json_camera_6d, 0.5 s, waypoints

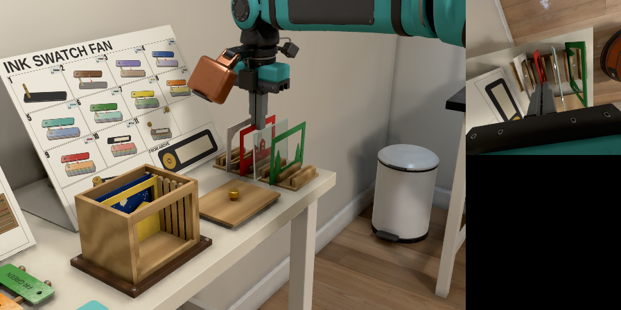R 50 -64 1055, 1 92 39, 80 23 -55, 1. Camera 1247, -1 -92 -38
{"arm": {"position": [0.050, -0.064, 1.055], "rotation": [0.597, -0.316, 0.738, 0.802, 0.226, -0.553], "gripper": 0.001}}

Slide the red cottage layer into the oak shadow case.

{"arm": {"position": [0.042, -0.160, 1.004], "rotation": [0.597, -0.316, 0.738, 0.802, 0.224, -0.553], "gripper": 0.000}}
